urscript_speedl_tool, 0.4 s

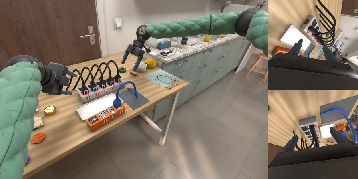R -20 367 763, -40 87 -30, 60 0 -80, 110. L -264 336 491, 19 68 71, 17 -73 66, 70. Camera 511, 2 59 81, 100 -4 0

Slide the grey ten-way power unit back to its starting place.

speedl(in_tool([0.002, 0.024, -0.056, 0.00, 0.00, 0.00]), a=5) # right
rq_move(0) # right
speedl(in_tool([0.001, -0.001, -0.001, 0.00, 0.00, 0.00]), a=5) # left
rq_move(93) # left
